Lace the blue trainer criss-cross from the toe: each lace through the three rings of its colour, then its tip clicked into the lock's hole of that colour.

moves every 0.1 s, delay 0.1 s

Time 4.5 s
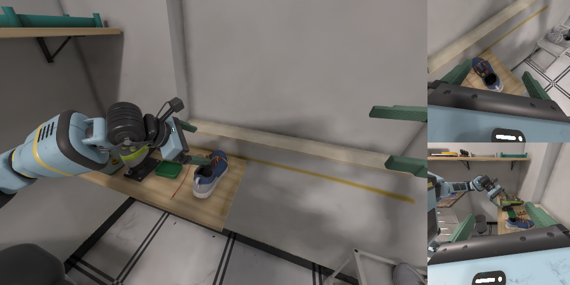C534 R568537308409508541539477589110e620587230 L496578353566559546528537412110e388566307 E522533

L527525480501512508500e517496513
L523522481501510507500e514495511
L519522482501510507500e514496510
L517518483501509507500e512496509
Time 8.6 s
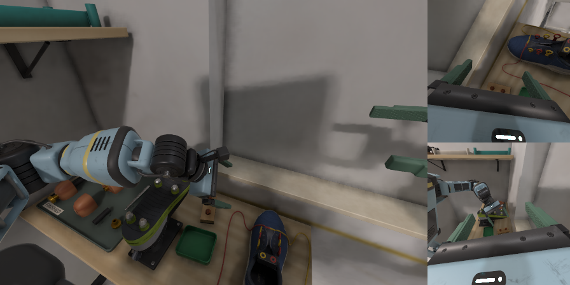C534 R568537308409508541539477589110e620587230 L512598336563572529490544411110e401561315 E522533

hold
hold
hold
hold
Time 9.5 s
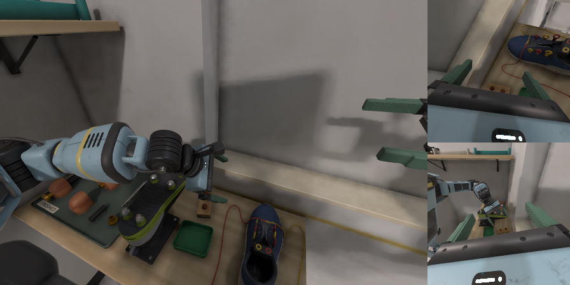C539 R561535314406508534531477592110e619585240 L503596337560572534498544410110e394560307 E517538

E421575
E440556
hold
hold
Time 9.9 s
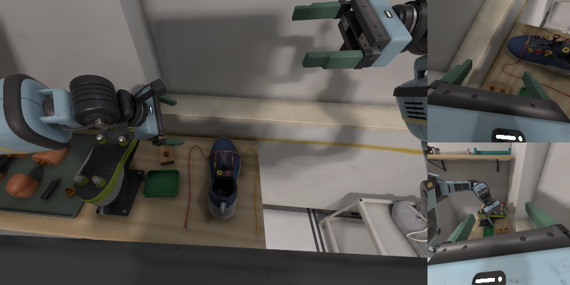C554 R534529330401508506504477597110e611579276 L472590337549572549523544413110e376554278 E501553

hold
hold
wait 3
R499500500
R497502498502500498500
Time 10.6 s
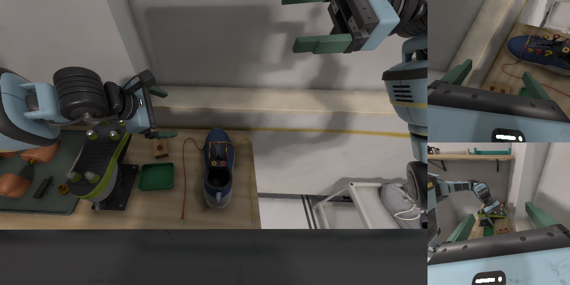C555 R533529330400508505503477597110e610579277 L471590336548572550524544414110e375553276 E500554

R494504496505499496500e503495500
R490507494508498494500e506492500
R487510492511498492500e507489500
R485514491513498490500e509487500
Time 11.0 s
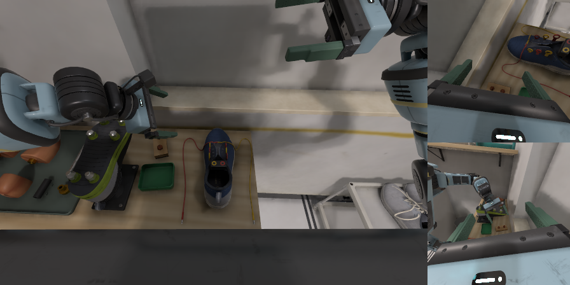C555 R528532328402517504498466594110e612576278 L471590336548572550524544414110e375553276 E500554

R484517488515496488500e510484500
R484522486517495487500e511483499
R486525485519494486500e513481497
R489531484520493485500e514480496
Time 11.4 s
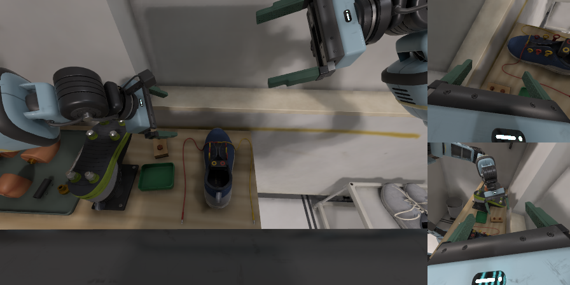C555 R521541323407535504483446582110e617568277 L471590336548572550524544414110e375553276 E500554

R492534483520491485500e514479495
R496537482520490484500e514479493
R501538481520489485500e515479491
R505539481518488486500e515480490
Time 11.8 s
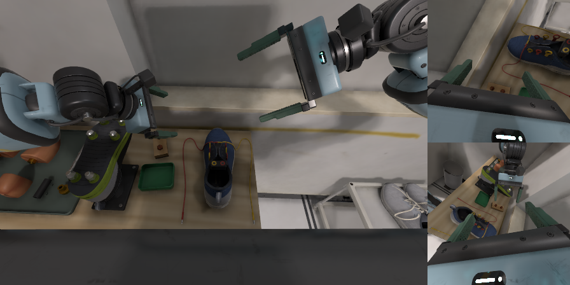C555 R519557315417555505458431559110e623559274 L471590336548572550524544414110e375553276 E500554

R509539480516487486500e514481489
R511536480515487487500e513482488
R513535480514487489500e513484487
R514532480512488491500e511486487
